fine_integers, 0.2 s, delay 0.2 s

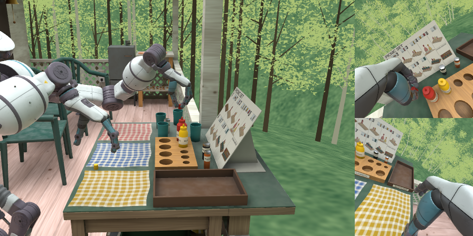R 683 -120 198, 0 0 -100, 100 0 0, 119, tips 21 -14 152, 30 130 154, 6 130 155. L 846 384 215, -1 1 -100, -95 -32 0, 6, tips 22 -44 152, 33 -69 154, 8 -71 154. Base. Camera 1215 -1056 633, -24 92 -31, 97 26 1
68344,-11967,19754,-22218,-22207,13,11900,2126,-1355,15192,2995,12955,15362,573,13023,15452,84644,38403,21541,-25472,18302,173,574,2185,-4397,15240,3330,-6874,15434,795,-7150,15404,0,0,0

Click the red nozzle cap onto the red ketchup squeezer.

68325,-11923,19775,-22214,-22208,2,11900,2124,-1353,15192,2996,12954,15362,572,13023,15453,85981,36545,19201,-25443,18290,125,0,2084,-5897,14740,3160,-6131,15147,776,-6261,15005,0,1,0
